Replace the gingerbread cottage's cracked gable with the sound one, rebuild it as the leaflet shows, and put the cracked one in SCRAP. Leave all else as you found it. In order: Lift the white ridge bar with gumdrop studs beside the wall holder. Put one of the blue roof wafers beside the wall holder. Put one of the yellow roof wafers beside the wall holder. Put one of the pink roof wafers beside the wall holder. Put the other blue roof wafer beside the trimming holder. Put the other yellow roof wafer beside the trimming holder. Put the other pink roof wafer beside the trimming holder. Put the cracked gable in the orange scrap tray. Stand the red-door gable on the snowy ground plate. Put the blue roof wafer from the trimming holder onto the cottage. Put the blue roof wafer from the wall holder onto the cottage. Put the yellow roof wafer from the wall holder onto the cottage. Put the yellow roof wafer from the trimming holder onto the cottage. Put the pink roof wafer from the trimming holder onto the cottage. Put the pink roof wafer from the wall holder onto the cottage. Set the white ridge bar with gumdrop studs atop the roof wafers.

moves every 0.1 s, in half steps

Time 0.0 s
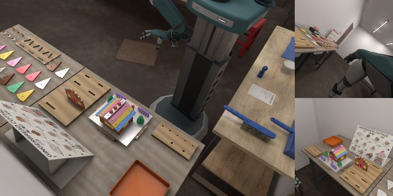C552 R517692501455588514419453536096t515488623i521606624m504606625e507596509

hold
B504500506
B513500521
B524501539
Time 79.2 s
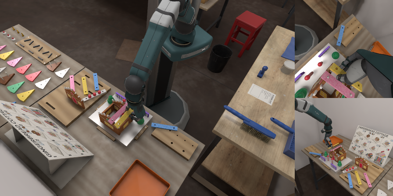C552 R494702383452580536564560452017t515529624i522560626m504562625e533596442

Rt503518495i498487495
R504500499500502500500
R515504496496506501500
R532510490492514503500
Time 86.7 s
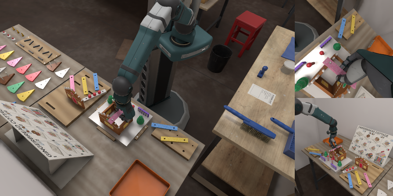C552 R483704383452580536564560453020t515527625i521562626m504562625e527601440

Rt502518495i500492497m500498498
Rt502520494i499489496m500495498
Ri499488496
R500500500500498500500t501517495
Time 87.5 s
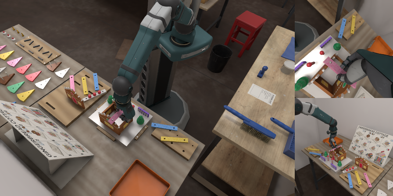C552 R483704383451580536565560453018t515530624i521562625m504563625e527601440

R509486495
R509484493
R512478490
R514474488
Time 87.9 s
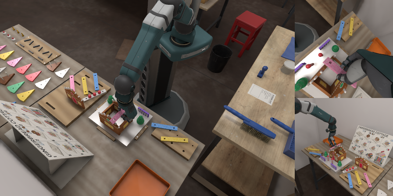C552 R485700381451580535565560453018t515530624i521562625m504563625e529599441

R511482494
hold
R500500500
hold
R502500498500502500500
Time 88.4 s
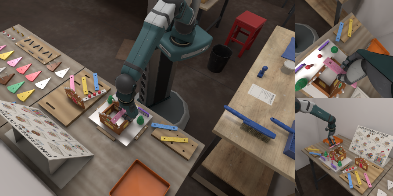C552 R486698381451580536565560453018t515530624i521562625m504563625e530598441

R520504491496508501500
R541510482491512505500
R565516473485520506500
R580522467481526505500
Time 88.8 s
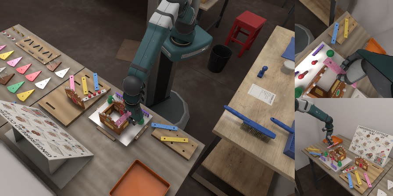C552 R492700378452580535560559446018t515530624i521562625m504563625e534597441

R588524462479528503500
R591524461478528501500
R591524461478528499500
R590524463476528497500
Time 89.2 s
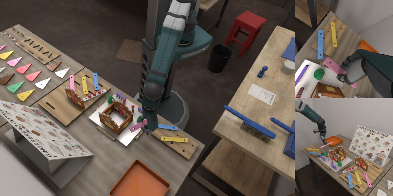C552 R513706369459585532544549425018t515530624i521562625m504563625e542594439

R588524462477528495500
R588522462477528493500
R588522462477526491500
R588524464477526489500
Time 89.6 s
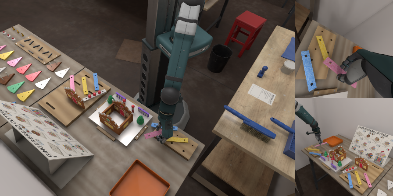C552 R531711360469592524529534410017t515530624i521562625m504563625e549594437

R586524466476526486500
R584524466476524484500
R584522468478524483500
R584522468481524481500
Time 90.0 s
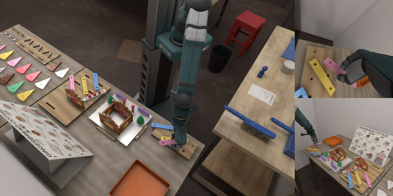C552 R547716354481597514516518403017t515530624i521562625m504563625e556596434

R580522467481522479500
R573524470481520479500
R554532480486514484500
R532542489491508491500
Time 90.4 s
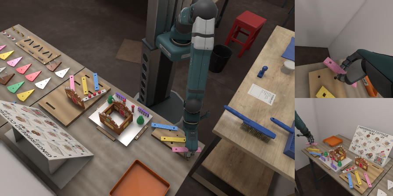C552 R564722346498600503501503400017t515530624i521562625m504563625e561601430

R515538494
R506526499t502513496i500491497m500497499
R502512500t501504499i500497499m500499500
Rt500499500i500501500m500501500
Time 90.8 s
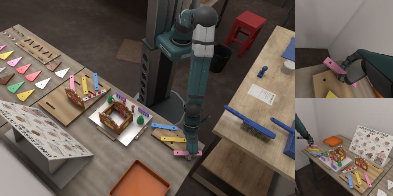C552 R566728345500600501500501400018t515530624i521562625m504563625e562605427

Rt500497500i500503500m500503500
Rt500495500i500505500m500505500
Rt500495500i500507500m500506500
Ri500505500m500503500
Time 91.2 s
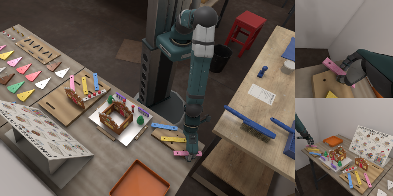C552 R566728345500600501500501400028t515525624i521568626m504568625e562605427

Rt500499500i500502500
hold
hold
R500486500
R500474500
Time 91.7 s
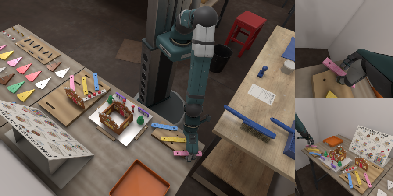C552 R566727345500600501500501400031t515524624i521570626m504570625e562604428

R500470500
R500476500
R500486500
hold
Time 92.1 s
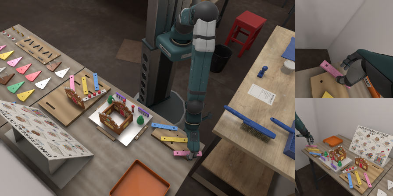C552 R566722345500600501500501400031t515524624i521570626m504570625e562601430

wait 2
Rt500499500i500502500m500501500
Rt500491502i501511502m500506502
Rt500479502i501523502m501518503
Rt501470499i502527500m502529501
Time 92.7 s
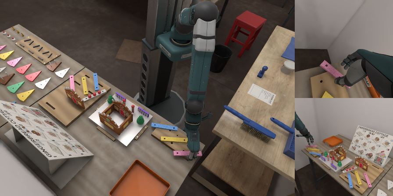C552 R566722345500600501500501400050t514515626i522582628m504577627e562601430

Rt501473497i502523497m502529499
Ri501514497m502519498
Rm501509498
hold
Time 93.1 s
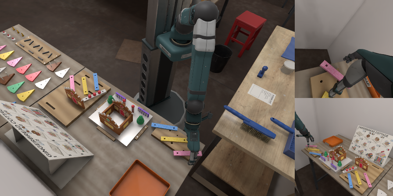C552 R566722345500600501500501400096t515489623i524604625m506605626e562601430

hold
R480494511500504500500t500516501i500488500m500488500
R460486526500508500500
R438480539500510500500t500514501i500489500m500488500
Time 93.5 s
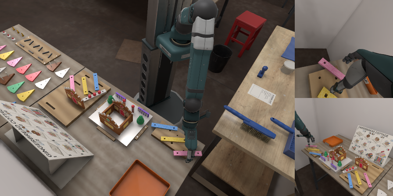C552 R562720348500600500497500400080t515500625i523594626m506597625e560599432

R422476547500514502500t500511500i500489500m500488500
R414474552500516502500t500513500i500488500m500488500
R411472556500518502500t500512500i500489500m500488500
R409472555502518502500t500510500i500489500m500488500
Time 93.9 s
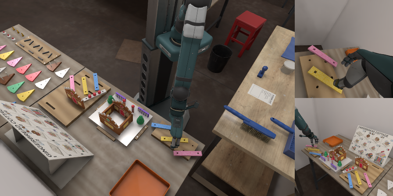C552 R545715359499600500486499401053t515514625i523581625m506583625e553592440

R409472555502518502500t500509500i500488500m500488500
R407474555502520502500t500509500i500489500m500488500
R407474557502520500500t500503500i500494500m500495500
R407472557502520502500t500503500m500496500
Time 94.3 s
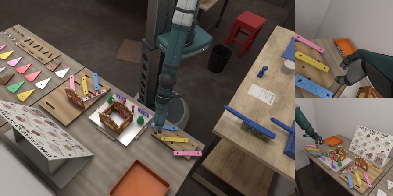C552 R526709370499600500472500404030t515524625i523568626m506569625e547585448

R407472557502520502500t500502499i500498499m500498499
R405472557502522502500t500508498i500496499m500495499
R405472557502522502500t500503499i500498499m500498499
R407472557502522502500t500507499i500497500m500497500
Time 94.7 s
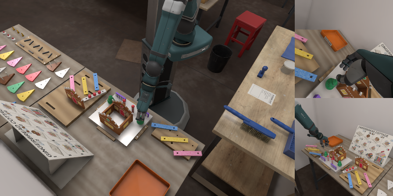C552 R510704381498600501460500409023t515528624i523565625m506566625e542581457

R407474557502522502500t500498501i500502501m500502501
R409474553502522502500
R418476551502520502500
R435480541502514502500
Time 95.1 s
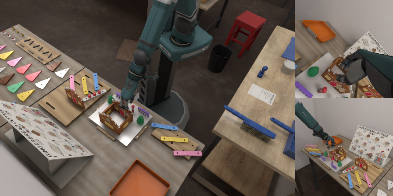C552 R490698393498600502444500417024t515527624i523566626m506567625e538578465

R453488530502510502500
R473494516
R489498506500502500500
hold
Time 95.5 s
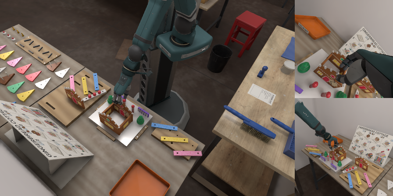C552 R484696397497600502441500420025t515527624i523567626m506567625e537578467

hold
R500518500
R500538500
R500548500
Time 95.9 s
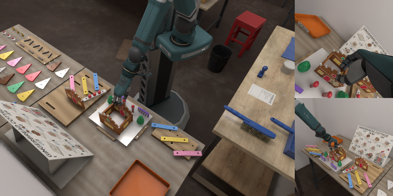C552 R484699397497600502441500420025t515527624i523567626m506567625e535579465

R500546500
R500536502
R500526502
R500512500
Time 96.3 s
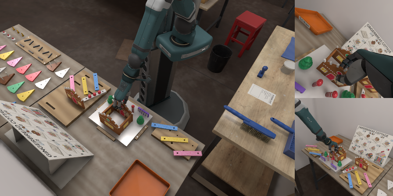C552 R484708397497600502440500420025t515527624i523567626m506567625e531583461

hold
hold
Rt500505500i500494500m500495500
R500500500
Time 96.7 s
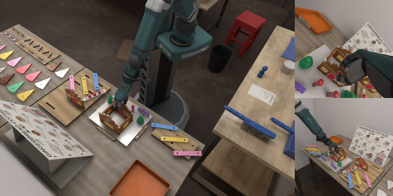C552 R484708397497600502441500420020t515529624i523564626m506565626e531583460

Rt500505500i500494500m500494500
Rt500504500i500494500m500494500
Rt500504500i500494500m500494500
Rt500504500i500494500m500494500
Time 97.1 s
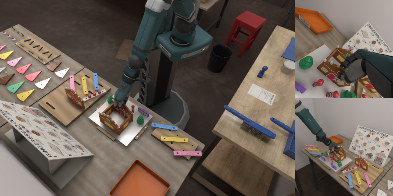C552 R484708397497600502441500420008t516534624i524557626m506558626e531583460

Rt500504500i500493500m500494500
Rt499500500i500499500m500494500
Rt500504498i500496498m500498498
Rt501511496i499494497m500497497
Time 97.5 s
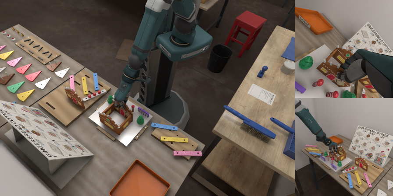C552 R484708397497600502441500420006t515533625i524553626m507554626e531583460

Rt502519494i499494497m499496497
Rt502520494i498495497
Rt502519494i498494497
Rt502517494i498494496
hold
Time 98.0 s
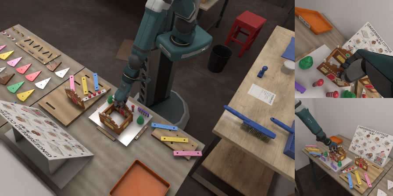C552 R484708397497600502440500420004t515535624i523554627m506554625e531583460

hold
Ri498491496m500494497
R500496500
R500490500
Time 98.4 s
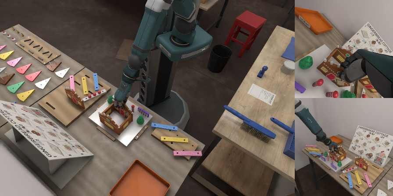C552 R484708397497600502441500420004t515536624i523555626m506555625e531583460

R500484500
R502482500
R502482500
R502478502
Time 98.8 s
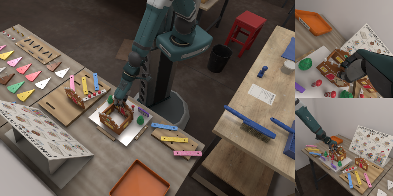C552 R484705397497600502441500420004t516536624i523555626m506555625e533581462

R502480502
hold
hold
hold
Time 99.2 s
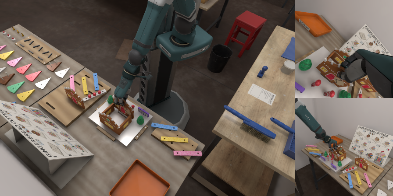C552 R484702398497600502441500420004t516536624i523555626m506555625e534580464

R500480502
R502460502
R504446499498498502500
R508440489497496504500
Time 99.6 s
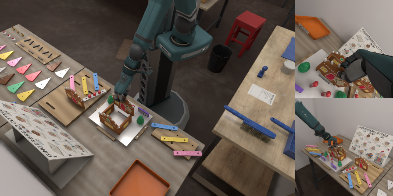C552 R485694397496600501441499419004t516536624i523555626m506555625e537577468

R515436470491494507500
R519436450484492510500
R526444431480488513500
R530454418478486515500
